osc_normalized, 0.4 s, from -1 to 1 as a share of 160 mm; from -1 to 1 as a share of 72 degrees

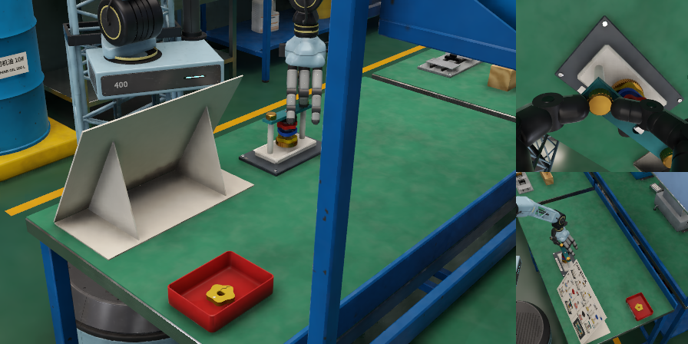R 431 362 977, 3 0 -100, 92 -39 3, 19, tips 0 -24 158, 30 95 176, 0 19 159, -30 104 173. Base. Camera 1905 -309 1640, -83 31 -47, 34 94 2

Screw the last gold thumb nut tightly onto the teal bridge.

[0.008, 0.005, 0.005, 0.001, -0.002, 0.477, 0.68, 0.000, -0.017, 0.002, 0.000, 0.010, -0.002, 0.000, 0.032, 0.003, 0.000, 0.000, 0.000, 0.000, 0.000, 0.000]
